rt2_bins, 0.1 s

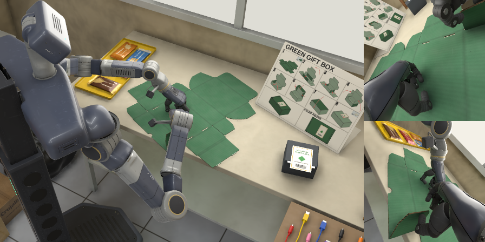R 446 -76 62, 8 13 -99, 52 84 15, 19, tips 17 23 107, 17 71 107, 6 43 74, -10 40 66, -22 39 59. L 546 46 -6, 1 -1 -100, -62 78 -1, 11, tips 16 -28 102, 18 -65 103, 6 -43 73, -10 -41 65, -21 -40 58. Base. Camera -227 -1014 1263, 43 56 -71, 81 -59 2

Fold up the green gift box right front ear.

0 128 133 121 138 123 128 203 128 128 128 128 128 128 128 128 128 128 128 128 128 128 128 128 128 128 128 128 128 205 128 128 128 128 128 128 128 128 128 128 128 128 128 128 128 128 128 128
